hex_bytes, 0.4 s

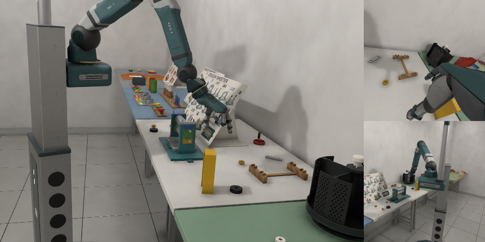R 160 356 1248, 15 97 19, 80 -1 -60, 60, tips 15 -4 125, 15 98 126, 6 43 74. Base. Camera 1389, 2 26 96, 100 -6 0

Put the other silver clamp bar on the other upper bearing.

800800800800800800609800800800800800800800800800CB685A9ED
